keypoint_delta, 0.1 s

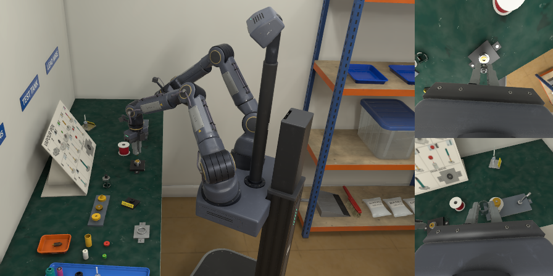R -268 964 1925, -75 66 6, 9 0 100, 24. L -279 1068 1676, 0 100 0, 64 0 77, 14. Base. Camera 1159, 3 50 86, 100 -5 0

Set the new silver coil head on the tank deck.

R500500500501501506500501495 L501503500491500490508500511 B500500500
